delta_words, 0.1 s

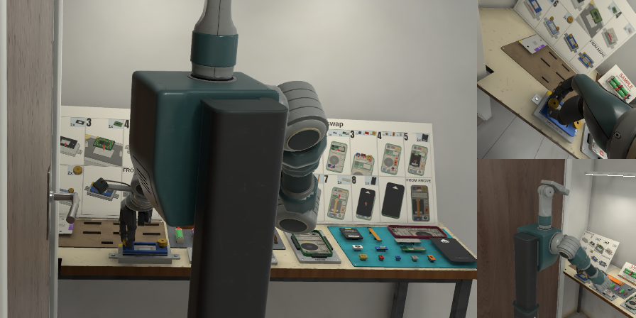R -194 726 1657, -2 100 2, -30 -3 95, 16, tips 17 30 124, 25 62 126, 6 61 125, -10 43 56, -22 42 51. Base. Camera 768, 3 29 96, 100 -9 0

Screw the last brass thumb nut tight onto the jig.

R near 2 cw 27 tipright 1 close 15t501509497i498490497m500492497r500500500l500500500 B500500500
